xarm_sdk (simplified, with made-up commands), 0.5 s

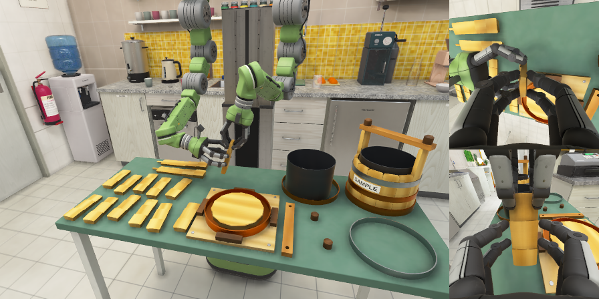R 400 11 934, 1 96 -26, 100 -1 0, 48, tips 18 -32 146, 18 32 146, -18 32 146, -18 -32 146. L 401 35 989, -1 -27 -96, 1 96 -27, 7, tips 18 10 147, 18 -13 146, -18 -12 146, -18 11 146. Base. Camera 1228 248 1370, -87 -26 -43, -27 96 -4
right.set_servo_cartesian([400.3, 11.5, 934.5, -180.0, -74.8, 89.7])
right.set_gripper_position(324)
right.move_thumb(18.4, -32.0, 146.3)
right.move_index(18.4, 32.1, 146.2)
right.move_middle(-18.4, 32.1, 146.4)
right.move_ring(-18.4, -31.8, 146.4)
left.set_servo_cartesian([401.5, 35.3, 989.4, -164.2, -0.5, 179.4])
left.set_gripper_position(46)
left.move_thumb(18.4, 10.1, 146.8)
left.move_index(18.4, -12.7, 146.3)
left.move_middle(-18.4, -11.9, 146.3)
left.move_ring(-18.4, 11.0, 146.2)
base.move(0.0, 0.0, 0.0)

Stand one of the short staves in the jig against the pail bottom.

right.set_servo_cartesian([401.6, -29.6, 942.6, -188.6, -72.2, 98.8])
right.set_gripper_position(328)
right.move_thumb(18.4, -31.5, 146.4)
right.move_index(18.4, 32.4, 146.3)
right.move_middle(-18.4, 32.5, 146.4)
right.move_ring(-18.4, -32.6, 146.4)
left.set_servo_cartesian([409.4, 63.4, 989.5, -165.5, 2.1, 169.7])
left.set_gripper_position(0)
left.move_thumb(18.4, -0.2, 142.1)
left.move_index(18.4, 0.8, 140.5)
left.move_middle(-18.4, 1.4, 140.6)
left.move_ring(-18.4, -1.7, 141.1)
